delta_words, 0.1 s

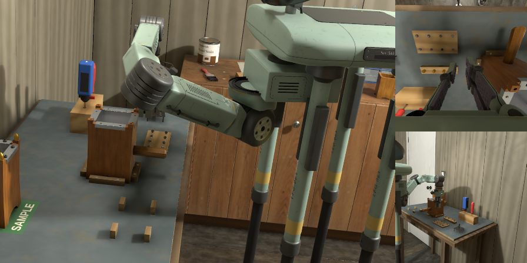R -90 657 1664, 0 100 -1, -4 -1 -100, 20. Base. Camera 816, 4 39 92, 99 -10 0

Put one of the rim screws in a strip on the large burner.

R right 6 down 47 away 17 tipaway 0 B500500500
